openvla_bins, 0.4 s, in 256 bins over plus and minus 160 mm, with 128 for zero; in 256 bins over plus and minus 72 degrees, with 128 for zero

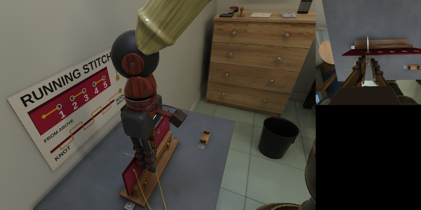R -22 143 471, 6 82 57, 43 -53 73, 16. Camera 506, -6 -82 -57

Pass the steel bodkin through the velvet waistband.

126 113 117 128 128 128 31
